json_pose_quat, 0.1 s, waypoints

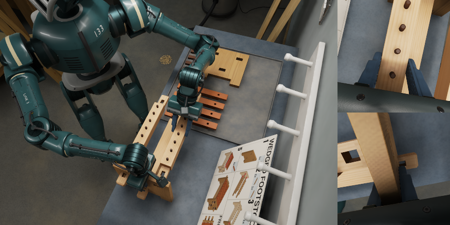R 580 -33 960, 1 -1 -100, 62 -79 1, 18. L 495 156 997, 28 -38 -88, -79 -62 1, 40. Base. Camera 888 -50 1863, -47 20 -86, 50 87 -7
{"right": {"position": [0.580, -0.033, 0.960], "rotation": [0.006, 0.945, 0.327, 0.003], "gripper": 0.018}, "left": {"position": [0.495, 0.156, 0.997], "rotation": [0.113, 0.873, -0.423, 0.216], "gripper": 0.040}, "base": [0.000, 0.000, 0.000]}

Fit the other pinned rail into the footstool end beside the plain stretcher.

{"right": {"position": [0.580, -0.034, 0.957], "rotation": [-0.001, 0.944, 0.331, 0.000], "gripper": 0.000}, "left": {"position": [0.508, 0.138, 0.999], "rotation": [0.113, 0.872, -0.423, 0.217], "gripper": 0.030}, "base": [0.000, 0.000, -0.001]}
